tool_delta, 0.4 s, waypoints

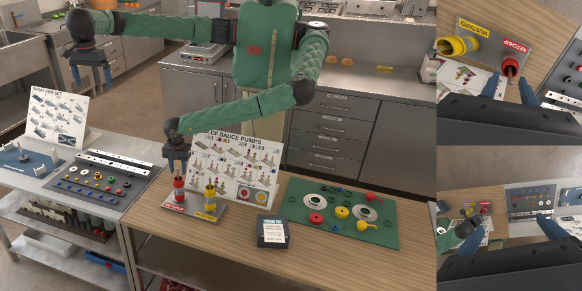R -439 460 1094, 0 100 0, -97 0 24, 110. L -169 864 1118, 0 100 1, -97 0 24, 42. Base. Camera 1044, 0 55 84, 100 0 0

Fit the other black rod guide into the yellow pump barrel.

R499500499 L498449433500500492504 B500500500
